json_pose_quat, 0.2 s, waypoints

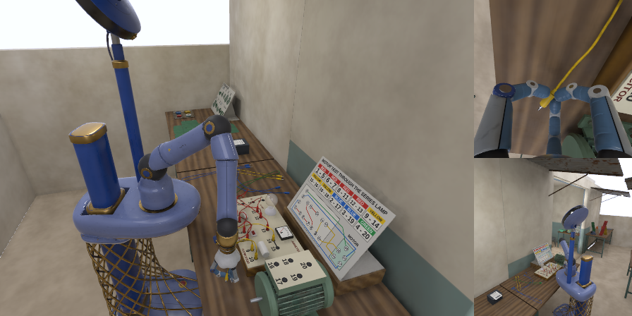R 370 -234 33, 0 0 -100, 100 6 0, 6, tips 0 -14 131, 7 7 129, -6 8 129. Base. Camera 422 -904 909, -3 88 -48, 100 3 1
{"arm": {"position": [0.370, -0.234, 0.033], "rotation": [0.000, -0.685, -0.729, 0.000], "gripper": 0.006, "thumb": [0.000, -0.014, 0.131], "index": [0.007, 0.007, 0.129], "middle": [-0.006, 0.008, 0.129]}, "base": [0.000, 0.000, 0.000]}

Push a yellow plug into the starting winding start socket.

{"arm": {"position": [0.370, -0.234, 0.057], "rotation": [0.002, -0.685, -0.729, 0.001], "gripper": 0.000, "thumb": [0.000, -0.002, 0.123], "index": [-0.004, -0.003, 0.119], "middle": [0.005, -0.002, 0.118]}, "base": [-0.001, 0.000, 0.000]}
